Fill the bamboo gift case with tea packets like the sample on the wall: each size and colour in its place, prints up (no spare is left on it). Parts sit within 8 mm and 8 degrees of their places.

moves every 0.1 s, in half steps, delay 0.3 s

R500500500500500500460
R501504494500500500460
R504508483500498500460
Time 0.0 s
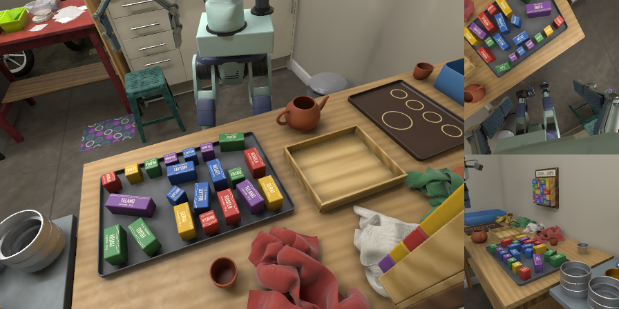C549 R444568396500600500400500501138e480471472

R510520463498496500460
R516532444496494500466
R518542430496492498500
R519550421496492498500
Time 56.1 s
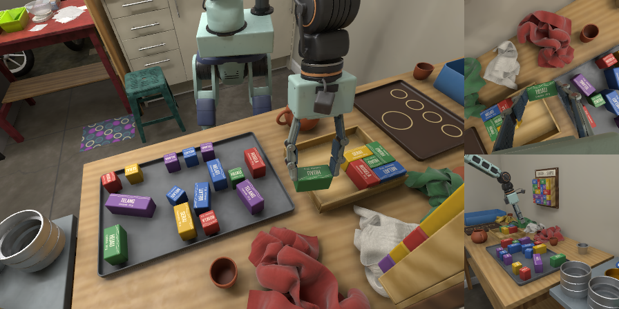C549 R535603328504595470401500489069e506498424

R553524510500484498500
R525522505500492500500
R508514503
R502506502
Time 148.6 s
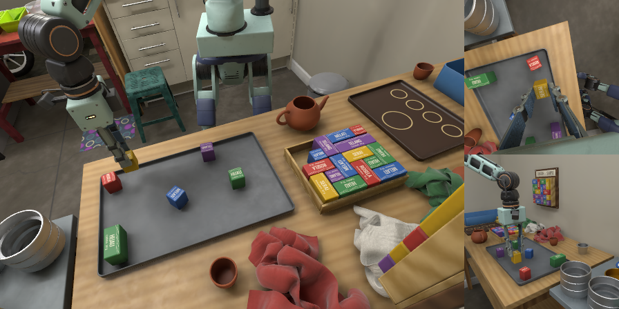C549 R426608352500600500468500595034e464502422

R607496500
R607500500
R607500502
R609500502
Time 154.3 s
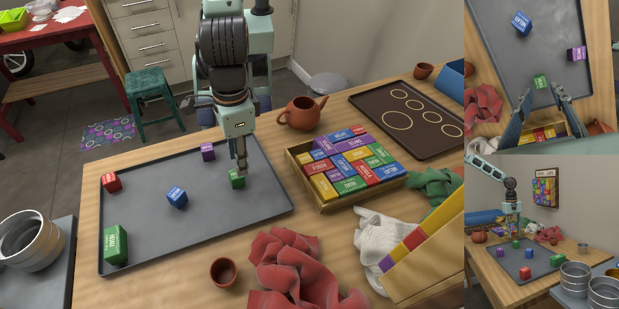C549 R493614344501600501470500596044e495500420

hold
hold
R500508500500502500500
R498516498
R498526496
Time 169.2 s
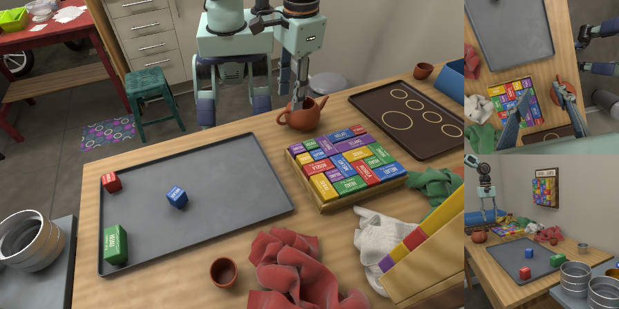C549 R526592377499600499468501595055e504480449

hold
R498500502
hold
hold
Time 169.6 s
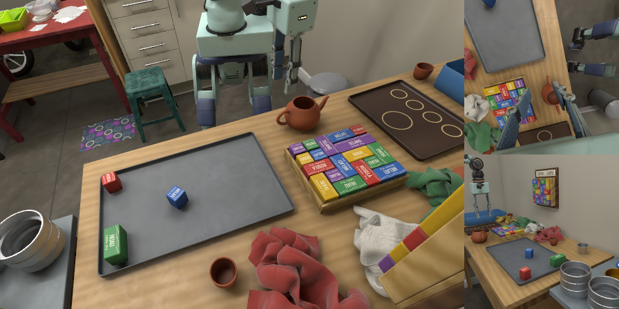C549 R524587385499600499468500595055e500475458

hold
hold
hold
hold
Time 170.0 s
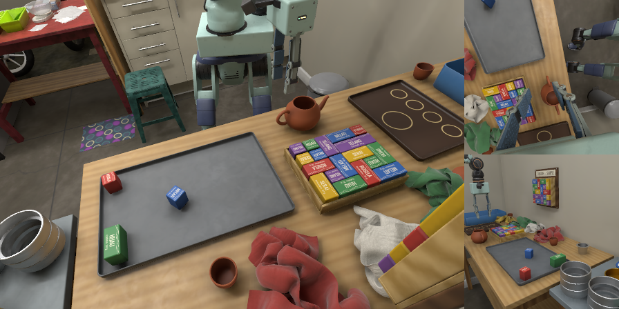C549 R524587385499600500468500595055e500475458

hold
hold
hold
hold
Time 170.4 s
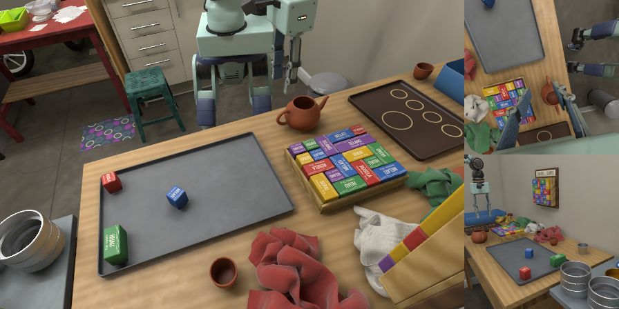C549 R524587385499600500468500595055e500475458

hold
hold
hold
hold
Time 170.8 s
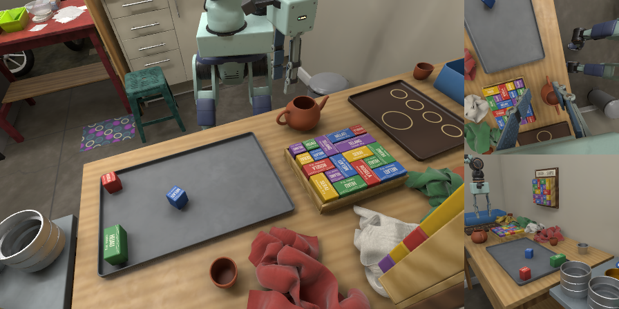C549 R524587385499600500468500595055e500475458

done
